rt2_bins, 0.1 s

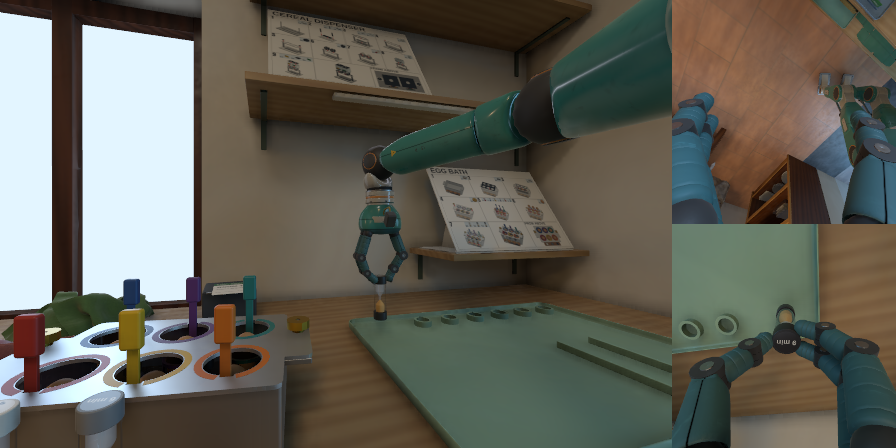R 508 -553 123, -1 -1 -100, 60 80 -1, 19, tips 0 -18 145, 12 18 146, -12 18 146. L 245 470 242, 0 0 -100, 0 -100 0, 126, tips 0 75 145, 12 -74 147, -12 -74 147. Base. Head -46 0. Camera 166 -65 230, 70 -72 0, -72 -70 0

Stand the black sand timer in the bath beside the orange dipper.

0 126 137 132 128 128 162 247 128 128 128 128 128 128 128 128 128 128 128 128 128 128 128 0 128 128 128 128 128 128 128 128 128 128 128 128 128 128
